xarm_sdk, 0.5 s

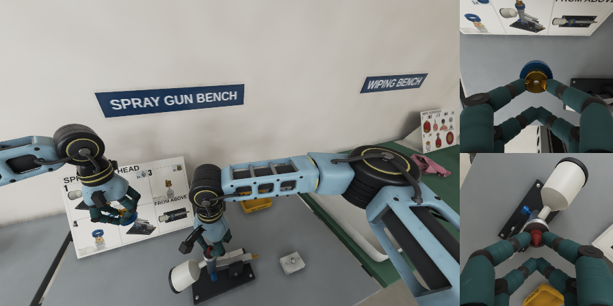R 377 26 186, 0 0 -100, 60 80 0, 10, tips 19 -13 129, 19 13 131, -19 5 130, -19 -4 130. L 428 267 261, 0 0 -100, 25 -97 0, 18, tips 19 17 130, 19 -18 130, -19 -4 125, -19 5 125. Base. Camera 143 -3 634, 84 -6 -54, -7 -100 0
right.set_servo_cartesian([376.5, 25.8, 185.9, 179.8, 0.2, 143.1])
right.set_gripper_position(77)
right.move_thumb(19.0, -13.3, 129.3)
right.move_index(18.6, 13.0, 130.6)
right.move_middle(-18.6, 4.5, 130.2)
right.move_ring(-18.6, -4.5, 130.2)
left.set_servo_cartesian([427.6, 267.3, 260.6, 179.8, 0.2, 14.8])
left.set_gripper_position(138)
left.move_thumb(18.8, 16.9, 129.7)
left.move_index(18.6, -17.5, 130.5)
left.move_middle(-18.6, -4.5, 125.3)
left.move_ring(-18.6, 4.9, 125.4)
base.move(0.0, 0.0, 0.0)

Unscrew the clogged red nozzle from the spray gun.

right.set_servo_cartesian([378.8, 27.0, 186.4, 179.8, 0.2, 152.0])
right.set_gripper_position(0)
right.move_thumb(18.3, 16.0, 111.5)
right.move_index(19.6, -31.0, 93.6)
right.move_middle(-18.6, -36.7, 90.7)
right.move_ring(-18.6, 36.7, 90.6)
left.set_servo_cartesian([427.7, 267.0, 260.9, 179.9, 0.1, 14.8])
left.set_gripper_position(24)
left.move_thumb(18.7, -14.2, 112.7)
left.move_index(18.6, 28.5, 93.5)
left.move_middle(-18.6, 25.1, 102.1)
left.move_ring(-18.6, -25.1, 101.2)
base.move(0.0, -0.1, 0.0)
